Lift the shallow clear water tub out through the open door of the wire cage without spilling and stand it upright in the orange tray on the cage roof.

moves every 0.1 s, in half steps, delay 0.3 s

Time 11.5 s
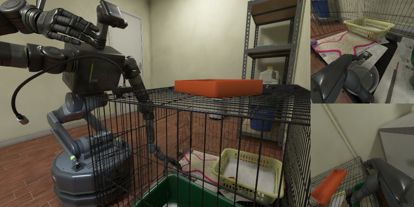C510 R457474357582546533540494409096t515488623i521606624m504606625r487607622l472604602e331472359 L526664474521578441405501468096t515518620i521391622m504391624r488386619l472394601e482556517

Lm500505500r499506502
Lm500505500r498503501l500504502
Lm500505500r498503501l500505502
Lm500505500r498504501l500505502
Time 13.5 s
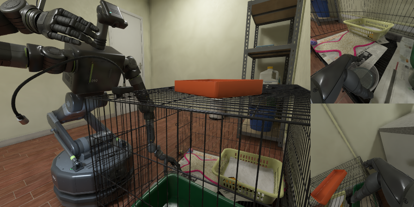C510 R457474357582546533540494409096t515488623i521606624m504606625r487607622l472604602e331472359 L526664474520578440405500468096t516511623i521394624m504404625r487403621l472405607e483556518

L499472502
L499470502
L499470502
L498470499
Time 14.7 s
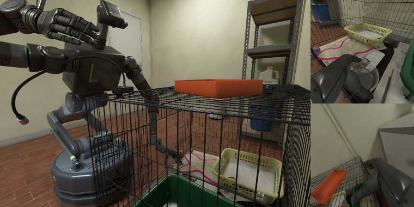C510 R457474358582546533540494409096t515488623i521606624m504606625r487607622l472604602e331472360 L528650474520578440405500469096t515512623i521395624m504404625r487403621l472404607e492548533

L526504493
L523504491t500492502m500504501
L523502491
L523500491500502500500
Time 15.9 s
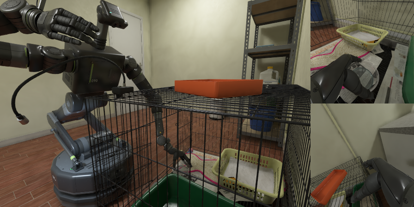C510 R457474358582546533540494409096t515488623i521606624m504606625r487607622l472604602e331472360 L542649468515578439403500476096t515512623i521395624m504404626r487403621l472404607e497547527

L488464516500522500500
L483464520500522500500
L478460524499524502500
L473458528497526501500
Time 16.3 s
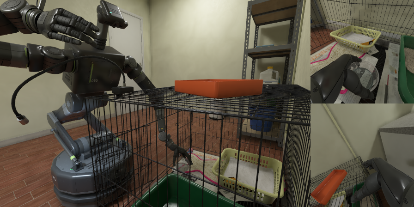C510 R457474358582546533540494409096t515488623i521606624m504606625r487607622l472604602e331472360 L541643469507578438401500490096t515512623i521395625m504404626r487403621l472404607e501542533

L467456534498528499500
L459454538500528500500
L456446543500528500500
L452438546499528502500
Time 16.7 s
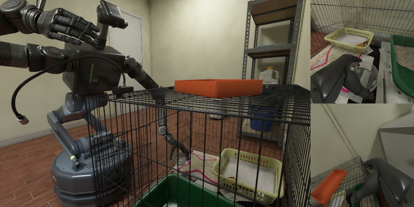C510 R457474358582546533540494409096t515488623i521606624m504606625r487607622l472604602e331472360 L536636474496578437400500506096t515512623i521395625m504404626r487403621l472404607e505534542

L448432548499526502500
L447428550499524502500i498508502m501505500
L445424550500520500500
L447420547498518499500
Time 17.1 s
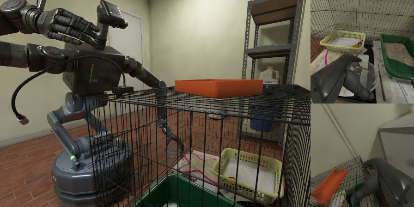C510 R457474358582546533540494409096t515488623i521606624m504606625r487607622l472604602e331472360 L527625482484578439403500525096t515512623i521395624m504404626r487403621l472404607e507523553

L446416544498516499500
L448416545499514502500
L447414542499510502500
L448414541499508502500
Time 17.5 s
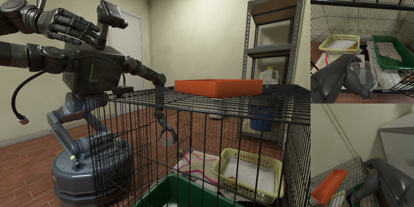C510 R457474358582546533540494409096t515488623i521606624m504606625r487607622l472604602e331472360 L516610492476578442407500538096t515512623i520396625m504404626r487403621l472404607e507508564

L450414537498508499500
L455418533498508499500
L461430528
L469444523499504502500
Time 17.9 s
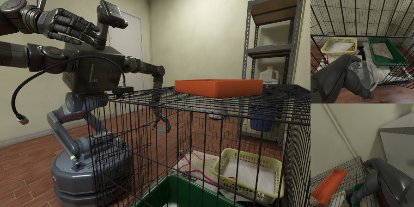C510 R457474358582546533540494409096t515488623i521606624m504606625r487607622l472604602e331472359 L506593500472578444410500544096t515512623i520396625m504404626r487403621l472404607e506491571

L478462517
L485476509
L492488505
Li500506502m500505500
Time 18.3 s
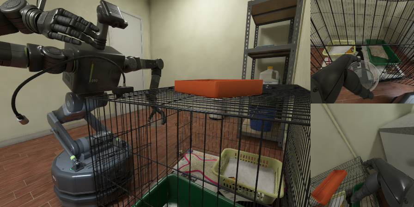C510 R457474358582546533540494409096t515488623i521606624m504606625r487607622l472604602e331472359 L499581506470578445412500547096t515512623i520396625m504404626r487403621l472404607e503476574

hold
hold
hold
R497492501e499490502 L500494500
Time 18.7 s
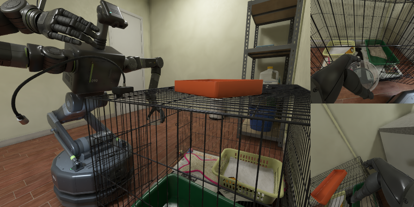C510 R457474358582546533540494409096t515488623i521606624m504606625r487607622l472604602e331472359 L497579507470578444412500547096t515512623i520396625m504404626r487403621l472404607e503473574

R496480502e498482503 L501482498e491488506
R493464503e497476501 L501468498499500497500e489474510
R492452505498500499500e499476497 L500456500e488464511
R493440503e504476493 L500446500498500499500e487454513
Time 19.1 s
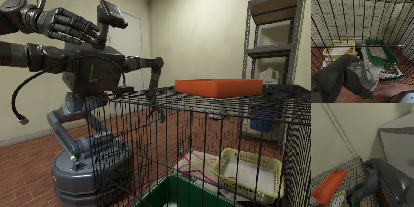C510 R457473358582546533540494409096t515488623i521606624m504606625r487607622l472604602e331472360 L497578507470577444412500547096t515512623i521395624m504404626r487403621l472404607e503473574

R496438502e512482489 L500438500e484446514
R500446500500500500500e513482491 L500444500500500500500e484450514
R500452500e509480496 L500452500e484458514
R499454502e507476500 L499452502e483460515
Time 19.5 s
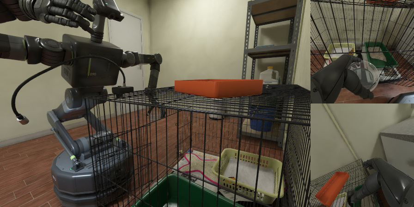C510 R456462358583546532540492409096t515488623i521606624m504606625r487607622l472604602e331466360 L498569506471577444412502547096t515512623i521395624m504404626r487403621l472404607e500465576

R497450501e506472502 L499450502e483456515
R497456501e505472503 L497454501t499492502i500509503e484462514
R500458500e507474504 L497458501e485464512
R500454500e507472504 L500452500e484458514
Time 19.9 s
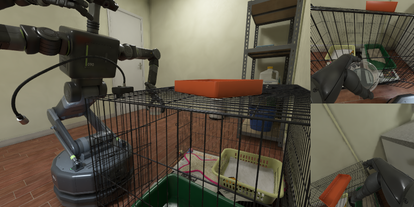C510 R456452359583546533540492409096t515488623i521606624m504606625r487607622l472604602e333462359 L498558506471577444412502547096t515512623i521395624m504404626r487403621l472404607e497456579

R500452500e507470504 L499452502e484458514
R498458499e506470506 L499454502e485460512
R500462500e505470508 L497460501e486466510
R501460498502500501500e506466506 L498456499e486462510
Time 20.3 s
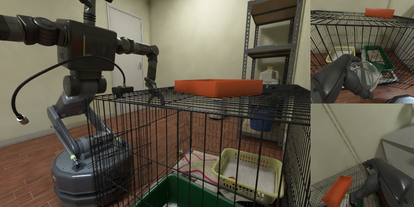C510 R456443358583546533540492409096t515488623i521606624m504606625r487607622l472604602e334457359 L498550506471577444412502547096t515512622i521395625m504404626r487403621l472404607e494448582

R501460498e506468506 L500458500502500501500e486464510
R501464498e505470508 L499462502e487466509
R501472498e501470510 L499468502e487472509
R502482497e502474508 L499478502502500501500e489480507
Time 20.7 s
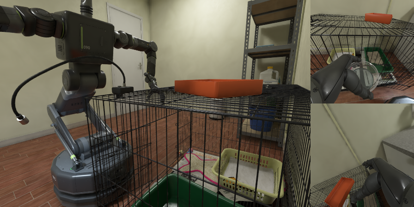C510 R456435358583546533540493409096t515488623i521606624m504606625r487607622l472604602e335450360 L498541506471577444412502547096t515512622i521395625m504404626r487403621l472404607e491440584

R502494497502502501500e502490504
L497498501t501492502i499508502
hold
hold
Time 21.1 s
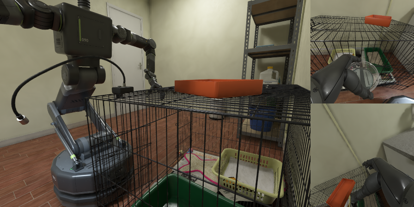C510 R457431358582546533540493409096t515488623i521606624m504606625r487607622l472604602e335444362 L497536507470578444412500547096t515512622i521395625m504404626r487403621l472404607e488435585

hold
hold
L500492500500502500500
L497488501500504500500
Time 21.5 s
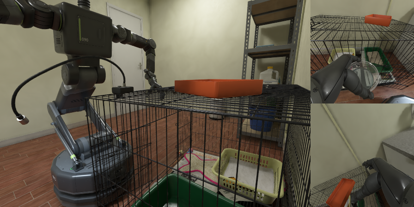C510 R457431358582546533540494408096t515488623i521606624m504606625r487607622l472604602e336445362 L497536507470578445412500547096t516512623i521397625m504404626r487403621l472404607e488435586

L494480498500508500500
L488472497500512500500
L483460494500518500500
L480450490500522500500
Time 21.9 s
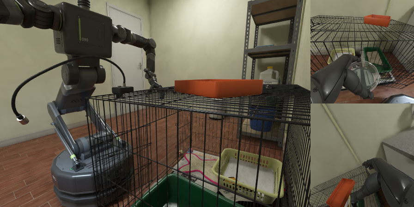C510 R457431358583546533540494408096t515488623i521606624m504606625r487607622l472604602e336444362 L497535507469578445413500549096t516512623i521397625m504404626r487403621l472404607e488434586

L478438479500524500500
L477428469500524500500
L478418456499522502500
L480414445499520502500
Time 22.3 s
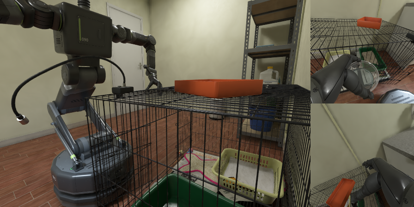C510 R457431358583546533540494408096t515488623i521606624m504606625r487607622l472604602e336444362 L493527506463578450420500559096t516512623i521397625m504404626r487403621l472404607e488427586

L490420437500514500500
L498430435500508500500
L509446437
L515460443498500499500
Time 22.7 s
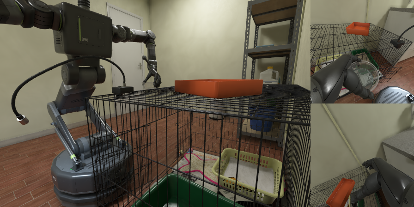C510 R457431358583546533540494408096t515488623i521606624m504606625r487607622l472604602e336444362 L489512497455578456429500571096t516512623i521397625m504404626r487403621l472404607e487418586

L523472448498496499500t499492502i500506502
L528476449
L534478446500494500500
L540480440500494500500
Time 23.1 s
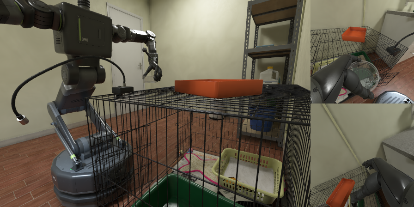C510 R457431358583546533540494408096t515488623i521606624m504606625r487607622l472604602e336444362 L490503486455578457431500572096t516512623i521397625m504404626r487403621l472404607e488419586

L545480436500492500500
L549480434498492499500
L553478432498492499500e524576458
L556478427498492499500e529574447
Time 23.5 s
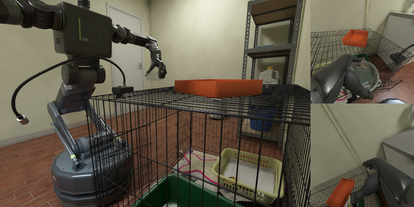C510 R457431358583546533540494408096t515488623i521606624m504606625r487607622l472604602e336444362 L498498473456578455428500569096t515512622i521395625m504404626r487403621l472404607e490430584

L558476423500492500500
L560476420500490500500
L561474418500490500500
L561474415498490499500
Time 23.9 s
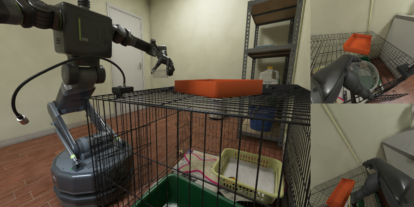C510 R457431358583546533540494408096t515488623i521606624m504606625r487607622l472604602e336444362 L509494459459578452424500566096t515512622i521395625m504404626r487403621l472404607e495445577

L558474416499492497500
L556474415501492498500
L556476415500490500500
L557480413498490499500
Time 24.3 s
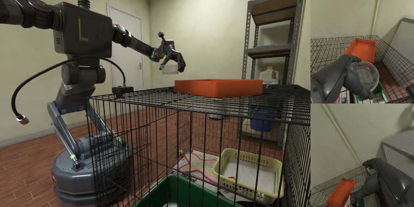C510 R457431357583546533539494408096t515488623i521606624m504606625r487607622l472604602e336444362 L521490442461577450421500561096t515512622i521395625m504404626r487403621l472404607e501458561

L556486412498490499500
L554490411499488497500
L550494413501488498500t500492502i498508502
L547500418501488498500
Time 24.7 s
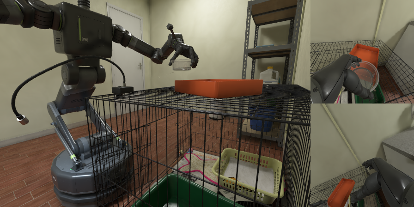C510 R457431357583546533540494408096t515488623i521606624m504606625r487607622l472604602e336444362 L533486425464577448417500556096t515512622i521395625m504404626r487403621l472404607e507463541

L544508424498488499500
L540514429498486499500
L536518435498486499500
L531516439498488499500
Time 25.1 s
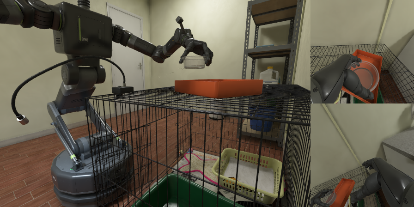C510 R457431357583546533540494408096t515488623i521606624m504606625r487607622l472604602e336444362 L543486407468578446413499550096t515512622i520396625m504404626r487403621l472404607e509463521

L527516451499490497500
L521512463501490498500
L514508478
L507504488498496499500
